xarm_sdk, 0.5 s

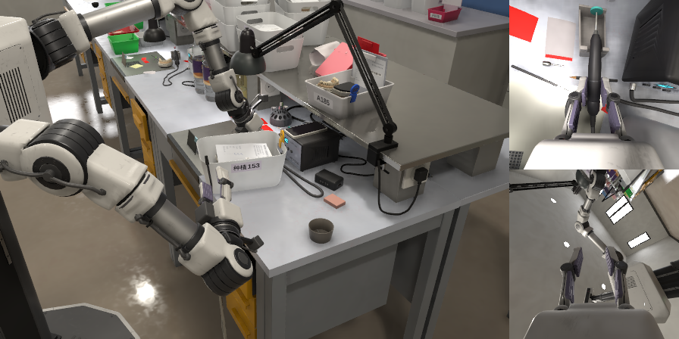R 576 65 233, -46 87 18, -65 -19 -73, 40. L 517 619 30, 42 38 -82, 83 -53 18, 21. Camera 908 -651 738, -28 81 -52, 95 32 -1
right.set_servo_cartesian([575.8, 65.2, 232.7, -75.9, 40.8, 37.5])
right.set_gripper_position(353)
left.set_servo_cartesian([516.9, 619.4, 29.9, 167.8, -32.6, 64.3])
left.set_gripper_position(190)

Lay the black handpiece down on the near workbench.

right.set_servo_cartesian([575.8, 65.0, 232.8, -75.9, 40.8, 37.5])
left.set_servo_cartesian([517.2, 619.7, 29.3, 167.5, -33.0, 64.0])
left.set_gripper_position(368)
